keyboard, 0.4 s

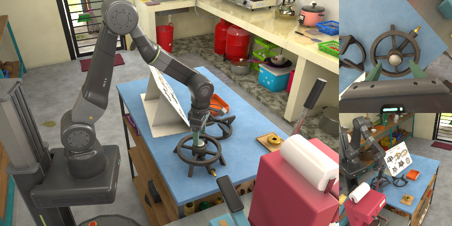R 95 718 876, 0 100 0, -39 0 -92, 76. Base. Camera 839, -2 57 82, 100 3 0

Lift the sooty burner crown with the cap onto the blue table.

> f32
